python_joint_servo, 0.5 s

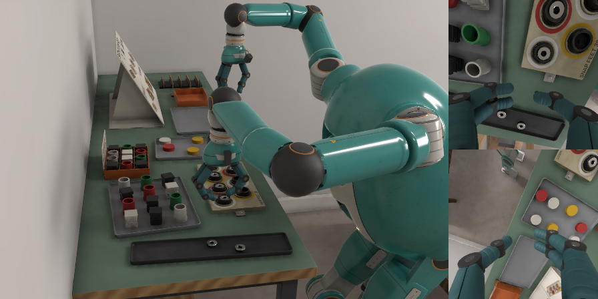R joints 98 126 -58 124 118 -93 -1, 325 -424 173, 1 1 -100, 89 46 2, 35, tips 0 -27 146, 12 25 146, -12 25 146. L joints 107 51 -66 109 -88 96 -90, 461 74 64, 4 1 -100, -99 -15 -4, 28, tips 0 23 129, 12 -22 131, -12 -22 130. Torso joints 400. Base. Camera 665 1119 651, -18 -90 -40, -98 19 2
right.servo_j([1.705, 2.205, -1.018, 2.159, 2.065, -1.626, -0.018])
right.gripper.move(0.035)
right.move_thumb(0.000, -0.027, 0.146)
right.move_index(0.012, 0.025, 0.146)
right.move_middle(-0.012, 0.025, 0.146)
left.servo_j([1.863, 0.898, -1.145, 1.906, -1.540, 1.677, -1.568])
left.gripper.move(0.028)
left.move_thumb(0.000, 0.023, 0.129)
left.move_index(0.012, -0.022, 0.131)
left.move_middle(-0.012, -0.022, 0.130)
torso.move(0.400)
base.move(0.000, 0.000, 0.000)

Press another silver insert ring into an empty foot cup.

right.servo_j([1.704, 2.204, -1.018, 2.159, 2.064, -1.628, -0.017])
right.move_index(0.012, 0.024, 0.146)
right.move_middle(-0.012, 0.024, 0.146)
left.servo_j([1.721, 1.130, -1.122, 1.882, -1.580, 1.609, -1.930])
left.gripper.move(0.027)
